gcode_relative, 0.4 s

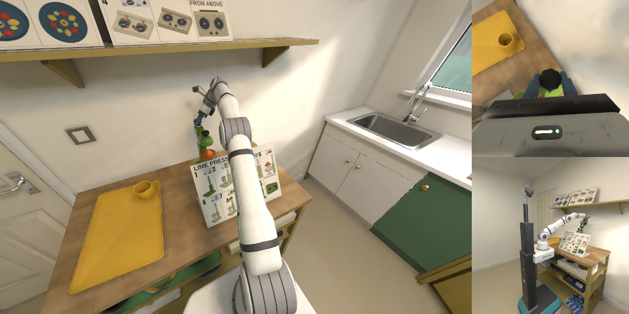R 816 -72 318, 29 50 -81, 87 -50 1, 41. Base. Camera 1 111 726, 69 -35 -63, -46 -89 0

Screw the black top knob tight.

G91 G1 X0.0 Y0.3 Z0.4 A0.4 B0.4 C-28.8 S36.5
